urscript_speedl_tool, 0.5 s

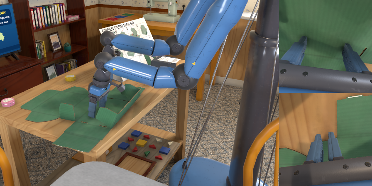R -163 548 1304, -6 100 2, 95 7 -30, 16. L -183 566 1054, -19 98 7, -36 0 -93, 80. Base. Camera 1343, 0 42 91, 100 1 0

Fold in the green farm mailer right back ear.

speedl(in_tool([-0.022, -0.001, 0.042, -0.02, 0.00, 0.00]), a=5) # right
rq_move(214) # right
speedl(in_tool([0.000, 0.000, 0.000, 0.00, 0.00, 0.00]), a=5) # left
rq_move(37) # left
set_base([0.000, 0.000, -0.002])
